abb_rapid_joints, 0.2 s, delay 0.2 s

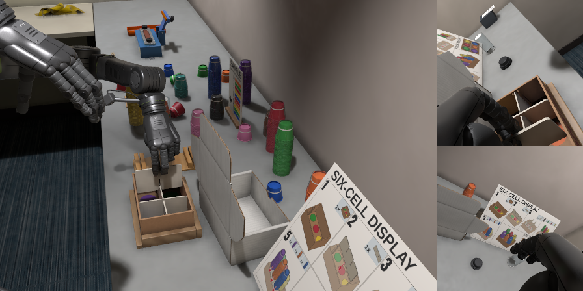R joints 120 41 -68 98 -96 106 -125, 464 -185 439, 0 0 -100, 100 0 0, 96, tips 15 -12 123, 21 106 124, 4 106 125, -13 107 122, -28 104 102. L joints 77 40 -70 88 93 -60 -25, 545 106 119, 3 -6 -100, -40 92 -7, 0, tips 15 -40 124, 24 -52 126, 6 -55 125, -10 -43 56, -22 -41 51. Torso joints 260. Base. Camera 729 -765 745, -3 84 -54, 100 4 0
T_ROB_R: MoveAbsJ [120.3,41.4,-67.8,98.4,-96.1,105.8,-125.5], vmax, fine, tool0;
T_ROB_R: g_MoveTo 96.0;
T_ROB_R: Set_thumb [15.0,-12.0,123.1];
T_ROB_R: Set_index [21.1,105.6,124.2];
T_ROB_R: Set_middle [4.0,106.3,125.3];
T_ROB_R: Set_ring [-12.5,106.7,121.6];
T_ROB_R: Set_little [-28.1,104.4,102.2];
T_ROB_L: MoveAbsJ [77.4,39.8,-70.4,88.0,92.9,-60.1,-24.7], vmax, fine, tool0;
T_ROB_L: g_MoveTo 0.0;
T_ROB_L: Set_thumb [14.8,-40.0,124.4];
T_ROB_L: Set_index [24.3,-52.3,125.9];
T_ROB_L: Set_middle [5.6,-54.6,125.0];
T_ROB_L: Set_ring [-10.1,-43.2,55.7];
T_ROB_L: Set_little [-21.8,-41.4,51.1];
Set_torso [259.8];
Set_base [0.0,0.0,0.0];

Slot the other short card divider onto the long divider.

T_ROB_L: MoveAbsJ [74.7,39.7,-71.0,87.6,91.4,-57.8,-25.4], vmax, fine, tool0;
T_ROB_L: g_MoveTo 0.6;
T_ROB_L: Set_thumb [17.3,-52.2,120.4];
T_ROB_L: Set_index [22.1,-44.6,123.0];
T_ROB_L: Set_middle [6.0,-50.2,122.7];
T_ROB_L: Set_ring [-10.2,-43.5,55.5];
T_ROB_L: Set_little [-21.3,-40.9,51.8];
Set_base [-0.1,0.2,0.0];
